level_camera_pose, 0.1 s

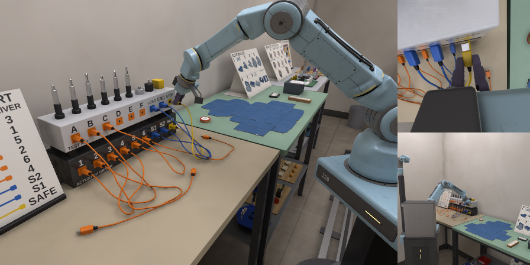R -85 301 965, -41 87 27, 55 0 83, 15. Base. Camera 1325, 0 41 91, 100 -1 0
R479575491459587527555500583015 B500500500

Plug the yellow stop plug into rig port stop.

R477575492460587528556499583000
